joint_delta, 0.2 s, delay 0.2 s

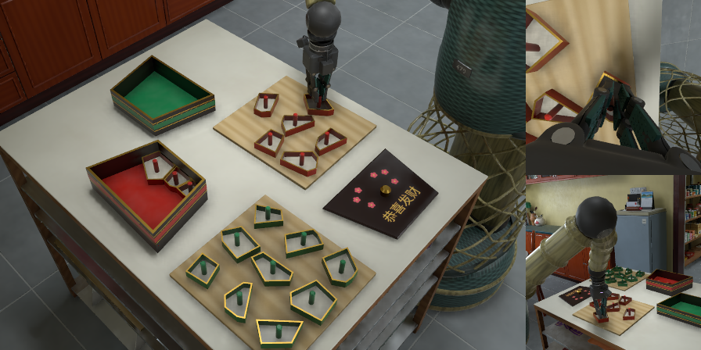R joints 145 43 27 138 -74 -53 169, 496 -225 57, -1 0 -100, -98 19 1, 12. Torso joints 567. Base. Camera 1271 717 1049, -36 -57 -74, -84 54 0

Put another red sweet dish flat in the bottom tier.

R514502503500517491491488 B500500500
